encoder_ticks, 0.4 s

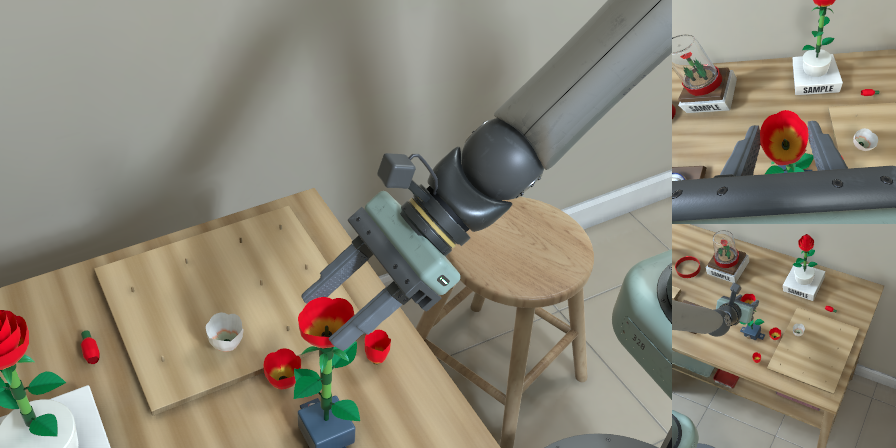R joints 3 7 -14 138 136 25 31, 527 -85 208, 82 3 -57, 4 -100 0, 50. Torso joints 485. Base. Camera 759 399 849, -32 -65 -69, -90 43 1
2084,2123,1886,3623,3600,2332,2397,50,485,0,0,2048

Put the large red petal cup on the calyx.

2080,2140,1881,3629,3627,2352,2369,68,485,0,0,2048
